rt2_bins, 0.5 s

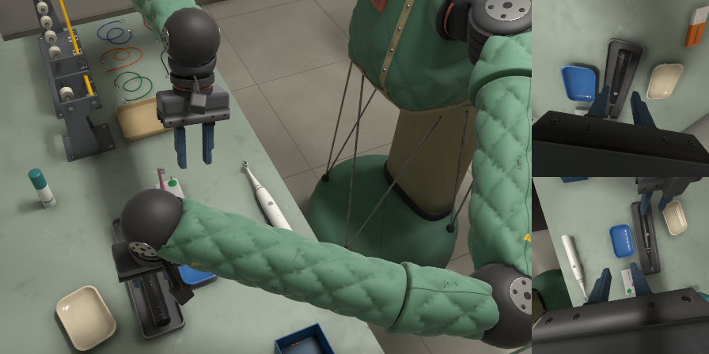R 710 204 199, 20 29 -94, 98 -7 18, 34. L 848 326 98, 10 -24 -97, 99 -8 12, 38. Camera 884 807 869, -30 -58 -76, -89 46 0

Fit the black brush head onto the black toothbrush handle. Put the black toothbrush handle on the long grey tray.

0 128 128 128 128 128 128 176 127 131 151 128 128 128 167
